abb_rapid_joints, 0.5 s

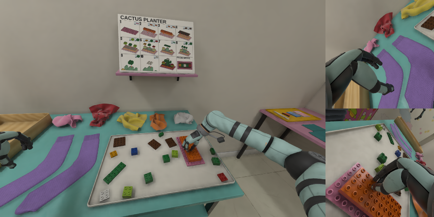R joints 61 71 -47 87 139 -84 -42, 529 -276 45, 1 0 -100, 5 100 0, 5, tips 12 29 105, 18 46 105, 4 48 105. L joints 136 97 -122 119 -120 63 -140, 519 338 185, 0 0 -100, -100 -8 0, 53, tips 13 -6 104, 18 -72 106, 3 -72 105. Torso joints 167. Base. Head -15 18. Camera 200 -21 507, 83 -24 -50, -25 -97 6
T_ROB_R: MoveAbsJ [60.9,71.0,-46.7,86.9,139.1,-83.9,-42.3], vmax, fine, tool0;
T_ROB_R: g_MoveTo 5.2;
T_ROB_R: Set_thumb [12.3,29.1,104.7];
T_ROB_R: Set_index [17.8,45.8,104.8];
T_ROB_R: Set_middle [3.6,47.9,104.8];
T_ROB_L: MoveAbsJ [136.5,97.3,-122.3,118.6,-119.6,62.8,-139.9], vmax, fine, tool0;
T_ROB_L: g_MoveTo 52.9;
T_ROB_L: Set_thumb [12.6,-6.3,104.4];
T_ROB_L: Set_index [17.8,-71.7,105.6];
T_ROB_L: Set_middle [3.4,-71.9,105.3];
Set_torso [167.0];
Set_base [0.0,0.0,0.0];
Set_head [-14.7,17.8];

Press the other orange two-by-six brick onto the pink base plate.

T_ROB_R: MoveAbsJ [61.8,72.4,-46.3,88.4,140.4,-85.2,-40.7], vmax, fine, tool0;
T_ROB_R: g_MoveTo 7.6;
T_ROB_R: Set_thumb [14.1,31.9,103.9];
T_ROB_R: Set_index [18.5,52.9,105.8];
T_ROB_R: Set_middle [3.6,51.2,105.9];
T_ROB_L: MoveAbsJ [137.2,98.2,-122.1,119.4,-119.9,63.6,-140.3], vmax, fine, tool0;
T_ROB_L: g_MoveTo 53.0;
T_ROB_L: Set_thumb [12.8,-7.0,104.8];
T_ROB_L: Set_index [17.7,-72.2,105.6];
T_ROB_L: Set_middle [3.5,-72.1,105.3];
Set_base [0.2,0.0,0.0];
